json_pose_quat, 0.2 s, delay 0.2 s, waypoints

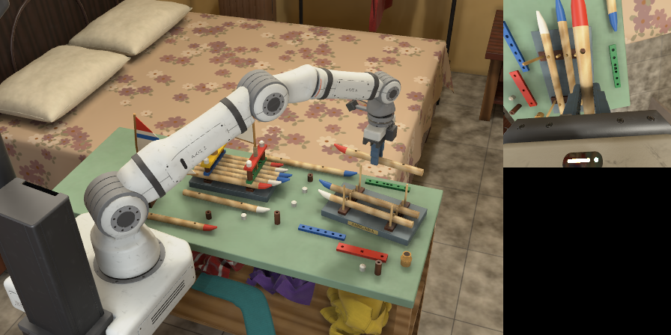R 692 -373 157, 0 1 -100, 100 -6 0, 19. Camera -648 -779 1154, 69 42 -59, 48 -87 -6
{"arm": {"position": [0.692, -0.373, 0.157], "rotation": [0.004, -0.727, -0.686, -0.003], "gripper": 0.019}}

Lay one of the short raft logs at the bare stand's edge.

{"arm": {"position": [0.689, -0.391, 0.150], "rotation": [0.002, -0.728, -0.686, -0.002], "gripper": 0.000}}
